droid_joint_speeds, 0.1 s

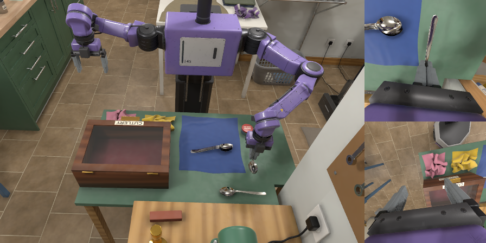R joints 75 107 138 121 -1 -156 88, 300 -448 310, 0 0 -100, 0 100 0, 94. L joints 84 47 91 94 -62 -104 74, 537 212 72, 1 0 -100, 11 99 0, 6. Torso joints 770. Base. Camera 1150 -117 931, -68 3 -73, 0 100 4

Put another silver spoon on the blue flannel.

[0.00, 0.00, 0.00, 0.00, 0.01, -0.01, 0.00, 0.00, -0.05, -0.03, 0.09, 0.24, -0.02, -0.07, -0.32, 1.00, -0.001, 0.000, 0.000, 0.00]
